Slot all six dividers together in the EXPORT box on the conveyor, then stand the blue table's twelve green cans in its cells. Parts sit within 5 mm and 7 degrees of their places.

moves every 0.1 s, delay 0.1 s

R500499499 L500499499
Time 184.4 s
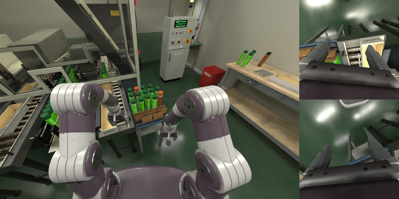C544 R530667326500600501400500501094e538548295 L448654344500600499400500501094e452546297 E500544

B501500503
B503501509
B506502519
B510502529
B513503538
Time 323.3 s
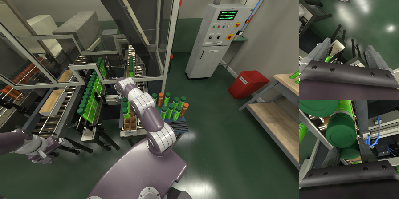C552 R442693412501594535400500503052e471596346 L381651274500600499429500430094e417543243 E455552

R501499499
R501498499
R501495499
R501489499
R502476499
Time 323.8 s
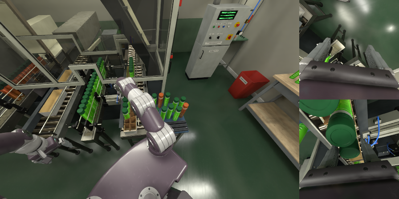C552 R441692412501594535400500503058e471595346 L381651274500600499429500430094e417543243 E455552

R504466499500500500507
R512468499500501500500
R523477498499502500500
R537489498498503500500
R548497499498504501500
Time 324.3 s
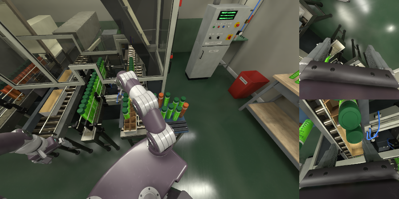C552 R448679412501594535400500505065e475584344 L381651274500600499429500430094e417543243 E455552

R554501498498505501500
R555500498498505500500
R554500498497505500500
R554501497497505500500
R554502497498505500500
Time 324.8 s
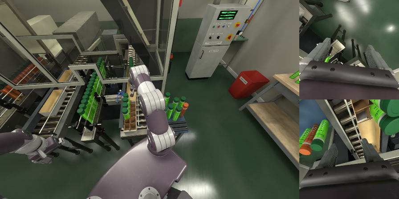C552 R475679411502595530401498513065e489576346 L381651274500600499429500430094e416543243 E455552

R554503497498505500500
R555503498498505500500
R554503498498505500500
R554504498497505499500
R554505497497505499500
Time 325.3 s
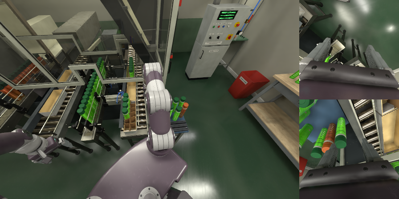C552 R504682410504596526402498522065e505574349 L381651274500600499429500430094e416543243 E455552

R554507497498505500500
R553507497498505500500
R553506498498505500500
R553506498498505500500
R553507498498505500500
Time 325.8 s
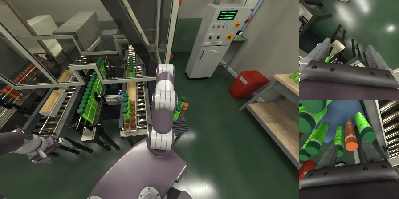C552 R532686410505597522405499530065e521577351 L381651274500600499429500430094e416543243 E455552

R553507497498505500500
R553507498498505500500
R553507498498505499500
R550506498499504499500
R544505498499504500500
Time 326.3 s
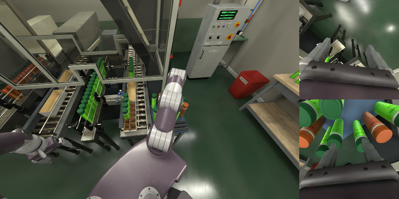C552 R560690409506598517408500538065e537584352 L380651274500600499429500430094e416543243 E455552

R532503498499503500500
R519501498
R508500498500501499500
R503499499
hold
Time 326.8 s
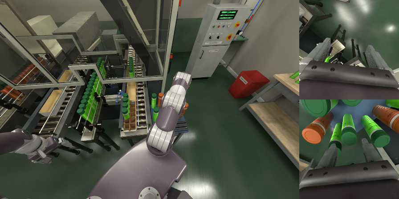C552 R572692408507599515409500542065e545590351 L380651274500600499429500430094e415543243 E455552

hold
hold
hold
R499498499
hold
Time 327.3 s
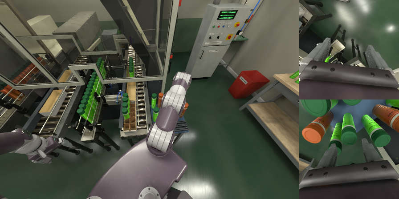C552 R572692408507599515409500542065e545590351 L380651274500600499429500430094e416543243 E455552

hold
R499499498
hold
hold
R501502499
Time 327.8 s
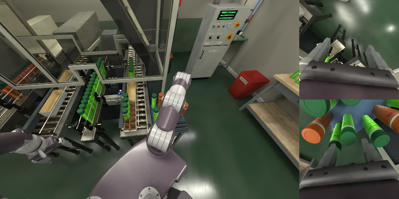C552 R571692408507599515409500542065e544590351 L380651274500600499429500430094e416543243 E455552

R500507498
R500515498
R500521497
R500524497
R500523497
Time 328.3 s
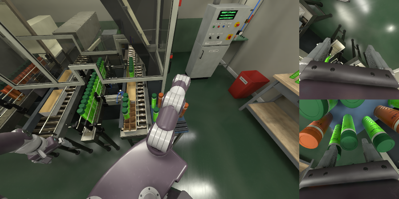C552 R572699408507599515409500542065e545595352 L380651274500600499429500430094e416543243 E455552

R500518498
R500511498
R500504498
hold
hold
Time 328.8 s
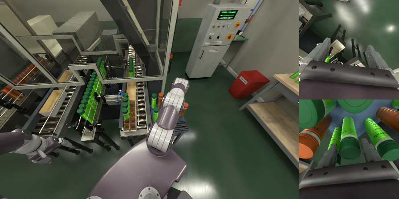C552 R571706408507599515409500542065e545602353 L380651274500600499429500430094e416543243 E455552

R500498499501500500460
R500499499501500500460
R500499499500500500460
R500499499500500500490
R500499498500500500490
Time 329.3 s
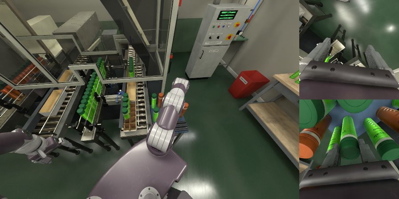C552 R572706408507599515409500542051e546602353 L380651274500600499429500430094e416543243 E455552

R500499498500500500490
hold
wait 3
R500493498
R500484498
R501469500
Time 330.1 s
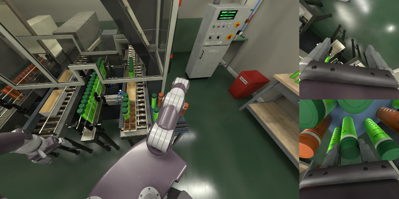C552 R571705407507599515409500542051e545601353 L380651274500600499429500430094e416543243 E455552

R500457499
R500448499501497500500
R499445499500494500500
R499444499500490500500
R498444499500486500500
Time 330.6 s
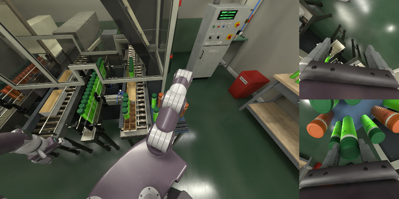C552 R571682408506599515407500536051e544584350 L380651274500600499429500430094e416543243 E455552

R490449499501483500500
R480457498500482500500
R465471496500482500500
R454483494500482500500
R446492493500483500500
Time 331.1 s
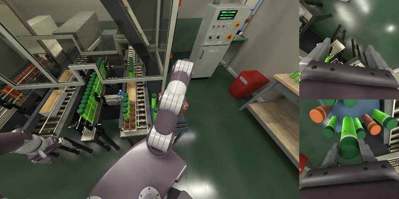C552 R561662407502599517400500507051e538568344 L380651274500600499429500430094e415543243 E455552

R444495493500484501500
R444497492500484501500
R445498492500483501500
R445498492500483501500
R445498492500484501500
